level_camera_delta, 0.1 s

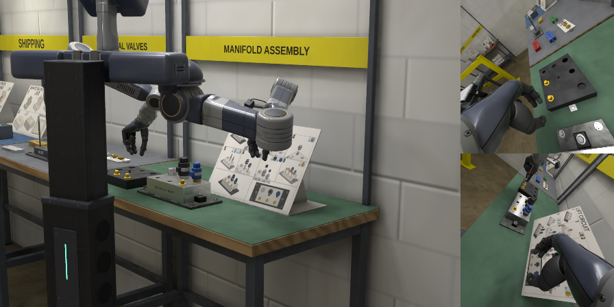R 93 372 1992, 0 100 -1, -45 0 89, 43, tips 15 18 124, 24 75 125, 6 76 125, -10 40 66, -22 39 59. L -339 425 2337, -1 100 2, 79 2 -61, 25, tips 15 -27 124, 24 -67 125, 6 -67 125, -10 -40 66, -22 -39 60. Base. Camera 571, 0 18 98, 100 0 0

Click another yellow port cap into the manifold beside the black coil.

R500500500500500500499t500500500m500500500r500500499l500500499 L458521545499483499501t500500500i500500500m500500500r500500500l500500500 B500500500
